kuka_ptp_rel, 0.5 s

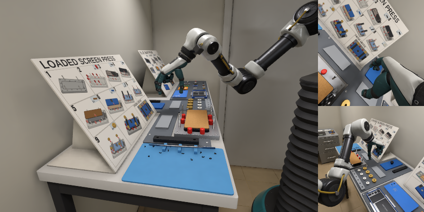R joints 34 29 101 6 -97 26, 534 -453 87, -3 -10 -99, 84 -54 2, 73, tips 15 4 125, 24 92 126, 6 92 125, -10 40 65, -21 39 58. Torso joints 273. Base. Camera 935 93 240, -50 -81 -31, -84 54 -6

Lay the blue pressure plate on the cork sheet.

PTP_REL {A1 5.58, A2 5.84, A3 -15.63, A4 3.81, A5 7.01, A6 8.11}
GRIP(37.7)
SET_thumb({thumb_x 0.0, thumb_y 12.4, thumb_z 0.0})
SET_index({index_x 0.0, index_y -14.2, index_z 0.0})
SET_middle({middle_x 0.0, middle_y -11.4, middle_z 0.1})
SET_ring({ring_x 0.0, ring_y 0.1, ring_z 1.4})
